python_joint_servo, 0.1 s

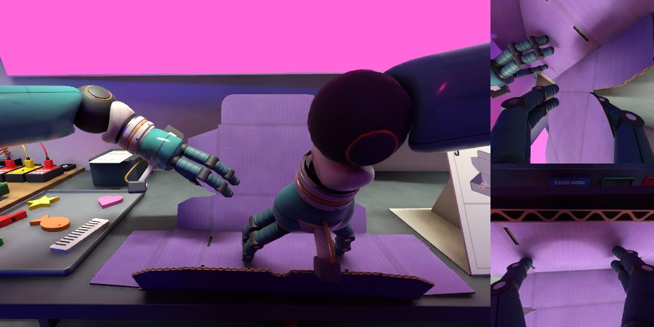R joints 81 45 -82 110 43 -73 0, 505 -72 21, 50 6 -86, -4 100 4, 121, tips 0 -70 145, 12 68 147, -12 68 147. L joints 67 38 -45 62 113 -64 -126, 589 40 83, 3 -83 -56, 81 35 -47, 40, tips 0 29 146, 12 -28 146, -12 -28 147. Torso joints 470. Base. Head 0 17. Camera 200 0 245, 96 0 -30, 0 -100 0
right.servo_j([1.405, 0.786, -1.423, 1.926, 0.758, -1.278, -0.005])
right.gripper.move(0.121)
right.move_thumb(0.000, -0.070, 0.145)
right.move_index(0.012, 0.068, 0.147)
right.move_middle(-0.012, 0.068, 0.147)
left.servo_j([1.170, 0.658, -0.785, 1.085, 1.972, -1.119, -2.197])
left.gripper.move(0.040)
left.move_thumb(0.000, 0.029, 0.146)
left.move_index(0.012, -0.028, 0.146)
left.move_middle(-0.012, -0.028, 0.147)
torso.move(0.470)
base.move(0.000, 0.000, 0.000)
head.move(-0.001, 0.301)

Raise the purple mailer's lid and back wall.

right.servo_j([1.384, 0.778, -1.474, 1.961, 0.612, -1.287, 0.070])
right.gripper.move(0.118)
right.move_thumb(0.000, -0.067, 0.146)
left.servo_j([1.125, 0.700, -0.739, 1.191, 1.969, -1.176, -2.458])
left.gripper.move(0.025)
left.move_thumb(0.000, 0.025, 0.145)
left.move_index(0.012, -0.028, 0.147)
torso.move(0.468)
